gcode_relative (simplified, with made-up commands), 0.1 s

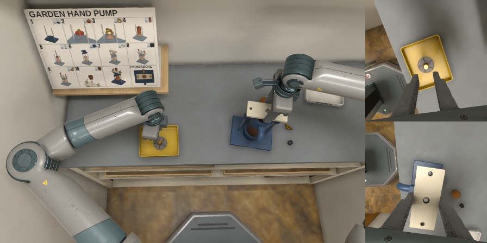R 563 -132 1050, 0 0 -100, 98 -19 0, 56. L 530 253 936, 0 0 -100, 98 -18 0, 32. Base. Camera 208 165 1916, 35 -1 -94, -2 -100 0

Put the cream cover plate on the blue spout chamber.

T1 G91 G1 X0.1 Y0.9 Z-2.8 A0.0 B0.0 C0.0 S43.5
